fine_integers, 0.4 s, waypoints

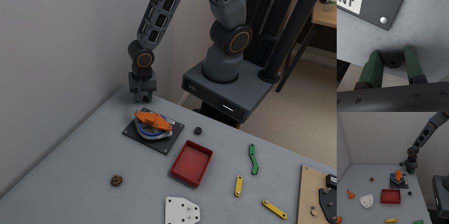R 364 -148 16, 0 0 -100, 76 -65 0, 38. Base. Camera 758 279 566, -54 -41 -74, -65 76 5
36411,-14843,1595,-28521,-13118,44,3779,0,0,0

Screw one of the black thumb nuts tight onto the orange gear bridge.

36441,-14864,1574,-28507,-13140,49,1879,20,-1,1
